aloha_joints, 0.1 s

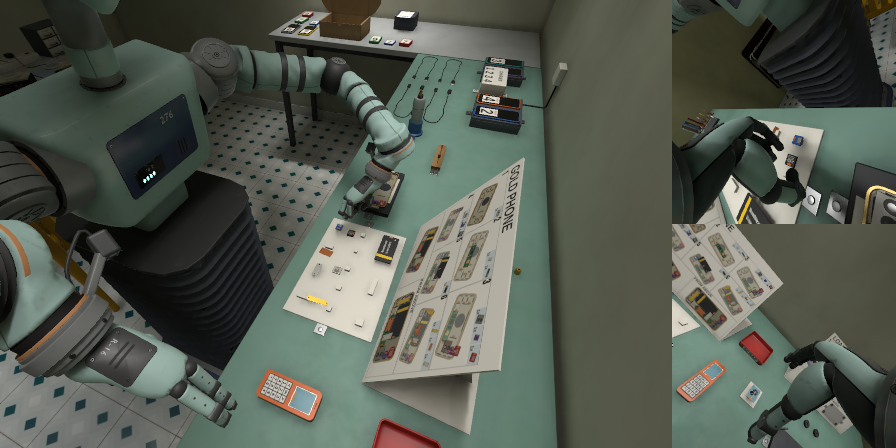R joints 144 108 -124 131 -119 73 -149, 437 -325 268, 0 0 -100, 100 0 0, 81, tips 13 -10 103, 18 89 104, 3 90 105. L joints 63 60 -60 94 140 -90 -56, 447 185 43, 0 1 -100, 51 86 1, 18, tips 14 -18 91, 14 -61 92, 5 -37 63. Torso joints 218. Base. Camera 627 -355 629, -27 62 -74, 93 38 -2
[1.102, 1.044, -1.055, 1.633, 2.442, -1.574, -0.974, 0.22, 0.014, -0.018, 0.091, 0.014, -0.061, 0.092, 0.005, -0.037, 0.063, 2.511, 1.887, -2.156, 2.279, -2.074, 1.276, -2.596, 1.00, 0.013, -0.010, 0.103, 0.018, 0.089, 0.104, 0.003, 0.090, 0.105, 0.218, 0.000, 0.000, 0.000]

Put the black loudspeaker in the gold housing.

[1.050, 1.082, -1.031, 1.743, 2.274, -1.319, -0.772, 0.23, 0.014, -0.018, 0.091, 0.014, -0.061, 0.091, 0.005, -0.037, 0.063, 2.510, 1.886, -2.157, 2.279, -2.075, 1.275, -2.595, 1.00, 0.013, -0.010, 0.103, 0.018, 0.089, 0.104, 0.003, 0.090, 0.105, 0.218, 0.000, 0.000, 0.000]
